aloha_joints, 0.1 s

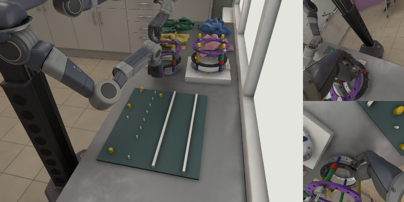R joints -4 53 -63 66 61 -63 152, 496 211 52, 12 95 -30, -3 -30 -95, 0, tips 15 39 123, 24 53 125, 6 52 126, -10 43 56, -22 42 51. L joints 53 89 -94 55 121 -110 -129, 458 358 140, 1 -1 -100, 71 71 -1, 19, tips 15 -28 125, 24 -61 126, 6 -62 126, -10 -42 58, -21 -41 53. Torso joints 656. Base. Camera 548 -823 641, -9 78 -62, 100 8 -4
[0.923, 1.562, -1.648, 0.967, 2.110, -1.921, -2.243, 0.19, 0.015, -0.028, 0.125, 0.024, -0.061, 0.126, 0.006, -0.062, 0.126, -0.010, -0.042, 0.058, -0.021, -0.041, 0.053, -0.067, 0.926, -1.100, 1.154, 1.065, -1.096, 2.661, 0.00, 0.015, 0.039, 0.123, 0.024, 0.053, 0.125, 0.006, 0.052, 0.126, -0.010, 0.043, 0.056, -0.022, 0.042, 0.051, 0.656, 0.000, 0.000, 0.000]

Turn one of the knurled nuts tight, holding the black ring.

[0.905, 1.567, -1.658, 0.959, 2.096, -1.939, -2.279, 0.04, 0.014, -0.035, 0.123, 0.023, -0.058, 0.124, 0.006, -0.059, 0.125, -0.010, -0.042, 0.058, -0.021, -0.040, 0.053, -0.070, 0.930, -1.100, 1.151, 1.067, -1.100, 2.663, 0.00, 0.016, 0.065, 0.111, 0.021, 0.043, 0.120, 0.004, 0.028, 0.107, -0.010, 0.043, 0.056, -0.022, 0.042, 0.051, 0.656, 0.000, 0.000, 0.000]
